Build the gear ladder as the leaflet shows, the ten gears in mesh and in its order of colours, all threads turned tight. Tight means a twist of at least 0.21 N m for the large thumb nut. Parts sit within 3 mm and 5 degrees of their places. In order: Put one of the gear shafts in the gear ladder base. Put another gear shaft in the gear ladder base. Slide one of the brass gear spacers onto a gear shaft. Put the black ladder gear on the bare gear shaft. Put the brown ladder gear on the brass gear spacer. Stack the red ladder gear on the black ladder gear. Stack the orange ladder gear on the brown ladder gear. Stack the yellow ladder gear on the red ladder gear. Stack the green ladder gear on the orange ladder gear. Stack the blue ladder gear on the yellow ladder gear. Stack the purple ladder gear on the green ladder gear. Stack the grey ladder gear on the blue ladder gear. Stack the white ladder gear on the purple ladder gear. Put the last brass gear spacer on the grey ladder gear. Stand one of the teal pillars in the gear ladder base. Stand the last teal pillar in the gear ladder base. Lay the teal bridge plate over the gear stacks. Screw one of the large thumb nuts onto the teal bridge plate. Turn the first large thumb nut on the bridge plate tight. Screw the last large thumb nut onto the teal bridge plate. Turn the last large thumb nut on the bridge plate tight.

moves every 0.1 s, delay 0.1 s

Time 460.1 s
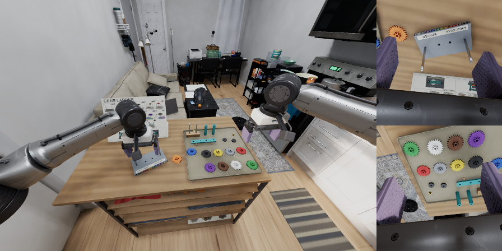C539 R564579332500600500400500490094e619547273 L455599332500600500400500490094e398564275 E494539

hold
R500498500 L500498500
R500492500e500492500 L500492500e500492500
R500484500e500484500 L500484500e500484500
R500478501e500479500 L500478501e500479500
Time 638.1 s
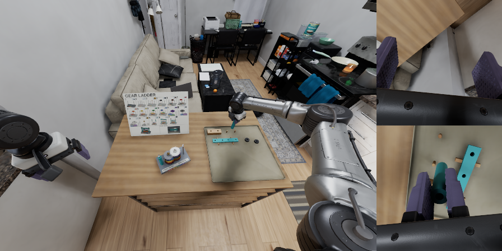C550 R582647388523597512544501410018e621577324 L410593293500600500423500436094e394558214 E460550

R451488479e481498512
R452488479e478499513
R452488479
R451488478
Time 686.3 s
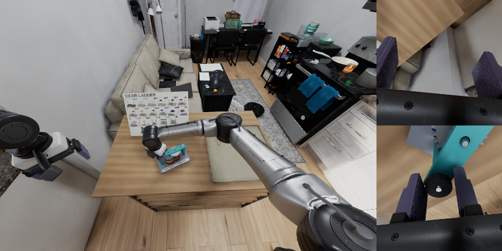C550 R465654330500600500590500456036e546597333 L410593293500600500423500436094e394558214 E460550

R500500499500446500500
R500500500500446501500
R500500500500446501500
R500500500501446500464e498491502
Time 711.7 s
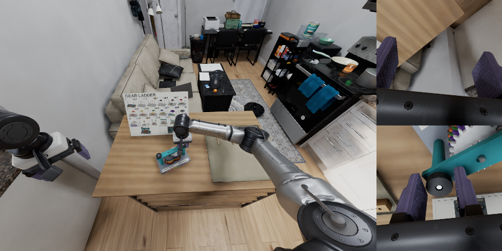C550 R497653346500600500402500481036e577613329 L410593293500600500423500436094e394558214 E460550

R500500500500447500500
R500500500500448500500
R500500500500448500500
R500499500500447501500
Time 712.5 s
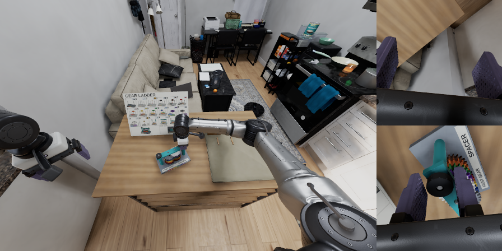C550 R497653346500600500520500402036e578605333 L410593293500600500423500436094e394558214 E460550

R500500500500448500500
R500499500500447500500
R500500500500447500500
R500500500500448501500
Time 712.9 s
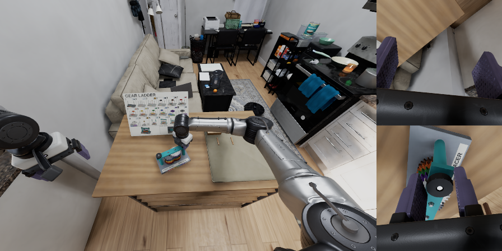C550 R497653346500600500584500446036e578602334 L410593293500600500423500436094e394558214 E460550

R500500500500448501500
R500500500500448500500e500490503
R500500500500448500500
R500500500500448500464
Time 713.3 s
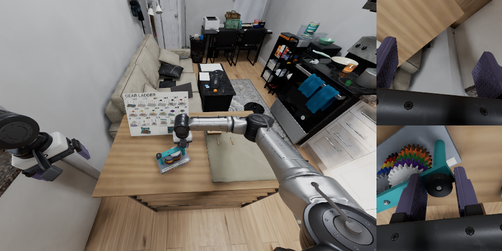C550 R497653346500600499598500521036e578599335 L410593293500600500423500436094e394558214 E460550

R500500500500447500500
R500500500500451501500
R500500500500471501500
R501500500500495500500
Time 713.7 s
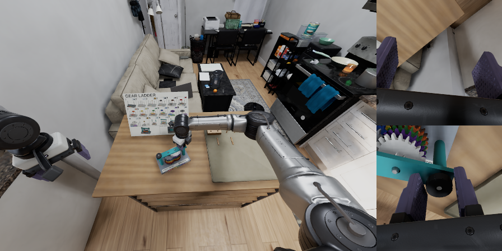C550 R497653346500600499562500578036e578596336 L410593293500600500423500436094e394558214 E460550

R501500500500523500500
R501500500500544500500
R500500500500553499500
R500500500500554499500e499504499
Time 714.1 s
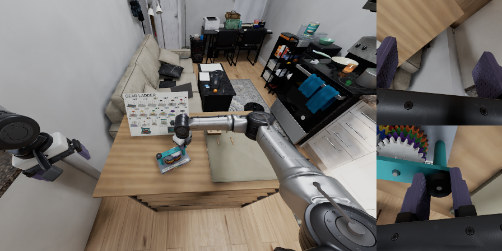C550 R497653346499600500575501566028e578598336 L410593293500600500423500436094e394558214 E460550

R500500500500554499500
R500500500500554500500
R500500500500554500500
R500500500499555500500
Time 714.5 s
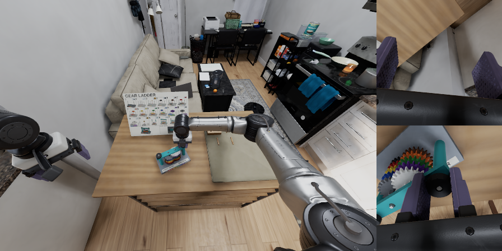C550 R497653346499600500600501491028e578600335 L410593293500600500423500436094e394558214 E460550

R500500500499555500500
R500500500500554499500
R500500500500554499500e499505498
R500500500499554500500
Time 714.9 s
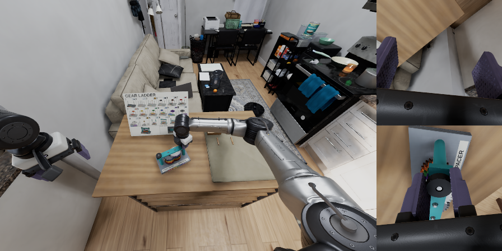C550 R497653346499600500569500428028e578604333 L410593293500600500423500436094e394558214 E460550

R499500500500554500500
R499500501500555500500
R499500501499555500500
R500500501500554500500
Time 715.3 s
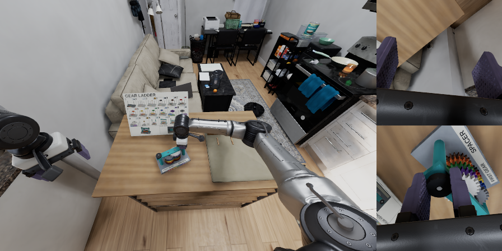C550 R497653346500600500484500401027e578607332 L410593293500600500423500436094e394558214 E460550

R500500501500554500500e500507497
R500500501500554500500
R500500501500554500500
R500500501500555500500
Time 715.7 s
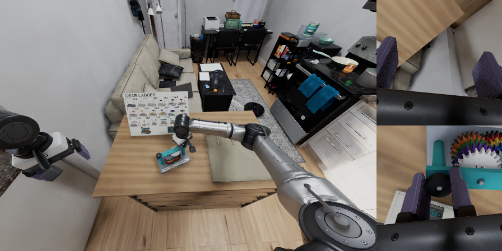C550 R497653346500600499418499443027e577610330 L410593293500600500423500436094e394558214 E460550

R500500501500555500500
R500500501500554500500
R500500501500554499500
R500500501499554499500e497509494
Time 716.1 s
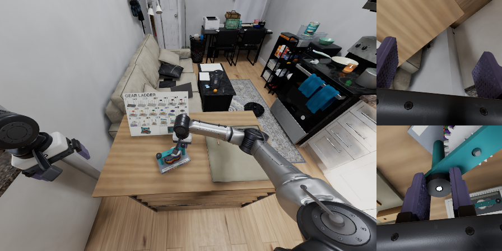C550 R497653346499600500403499522027e577616328 L410593293500600500423500436094e394558214 E460550

R500500501499554500500
R500500501499554500500
R500500501499555499500
R500500501499551499500
